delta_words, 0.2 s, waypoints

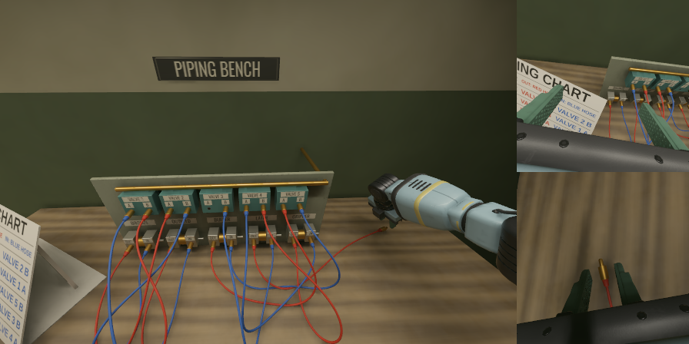R 500 495 486, 46 87 16, 32 1 -95, 34. L -516 154 191, 9 55 83, 99 0 -11, 110. Base. Camera 1405, 0 49 87, 100 0 0

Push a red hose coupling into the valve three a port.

R left 2 down 10 away 1 tipaway 0 L right 0 tipaway 0 B500500500
